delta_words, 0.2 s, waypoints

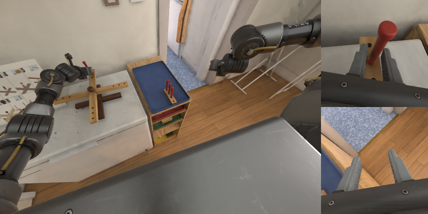R 312 405 523, 15 67 73, 98 0 -20, 46. L -481 495 616, -6 58 81, 100 -1 8, 25. Base. Head -19 57. Camera 1485, 0 84 55, 100 0 0

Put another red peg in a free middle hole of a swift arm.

R right 0 L right 1 up 8 near 11 tipnear 1 cw 1 B499500500 E501500
